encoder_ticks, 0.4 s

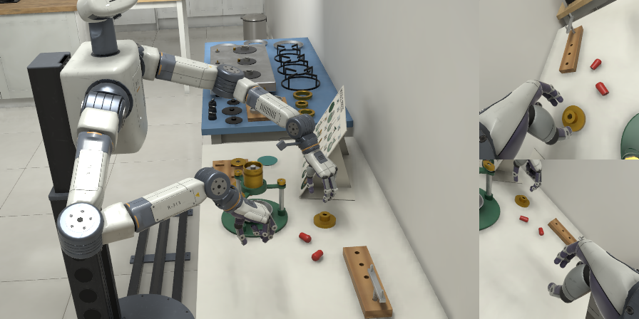R joints -14 65 2 126 50 -59 20, 436 -344 174, 0 -1 -100, 97 24 0, 38, tips 15 20 124, 23 73 126, 6 73 125, -10 40 66, -22 40 59. L joints 71 12 -91 58 81 -39 -7, 659 -33 107, -2 0 -100, -61 79 1, 50, tips 15 -14 124, 23 -79 125, 6 -79 125, -10 -40 66, -21 -39 60. Torso joints 739. Base. Camera 390 -1558 1047, 1 89 -47, 100 -4 -4
1890,2787,2072,3479,2621,1377,2278,38,15,20,124,23,73,126,6,73,125,-10,40,66,-22,40,59,2851,2184,1012,2706,2975,1600,1967,50,15,-14,124,23,-79,125,6,-79,125,-10,-40,66,-21,-39,60,739,0,0,2048

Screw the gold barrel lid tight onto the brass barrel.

1889,2787,2073,3480,2622,1377,2278,38,15,20,124,23,73,126,6,73,125,-10,40,66,-21,39,59,2813,2113,983,2572,2936,1669,2022,50,15,-14,124,23,-79,125,6,-79,125,-10,-40,66,-21,-39,60,738,0,0,2048
